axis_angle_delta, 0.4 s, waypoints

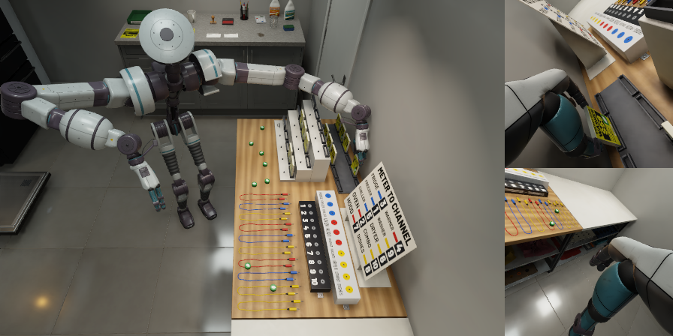R 579 -307 1097, 0 0 -100, 100 0 0, 119, tips 21 -14 152, 30 130 154, 6 130 155. L 774 746 974, 8 12 -99, -88 47 -2, 44, tips 22 -14 153, 21 -102 155, 9 -54 80. Base. Camera 1521 -386 2194, -58 35 -73, 51 86 1

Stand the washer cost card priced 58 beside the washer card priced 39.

right position: -0.1 0.0 0.0
left position: -0.4 -0.8 9.6; rotation: 0.91 -0.15 -0.38 0.1; gripper: 2.9; thumb: 0.1 -2.0 -0.2; index: 0.2 1.9 -0.2; middle: 0.0 -0.1 -0.2
base: 0.0 0.0 0.0
